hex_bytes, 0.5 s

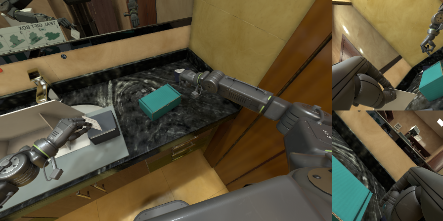R 74 489 550, -26 90 35, -63 -43 65, 0, tips 18 37 68, 15 38 104, 5 36 63, -8 34 56, -18 32 50. L -275 435 267, 35 69 63, -34 72 -61, 0, tips 13 -35 104, 14 -45 106, 5 -37 57, -8 -35 51, -18 -34 45. Base. Head -15 52. Camera 622, 0 79 61, 100 0 0

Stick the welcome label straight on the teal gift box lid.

7FC802805800800800FFF80080080080080080080080080080080080080080080093D595AB485B79A7A7FFF800800800800800800800800800800800800800800800800800800800800
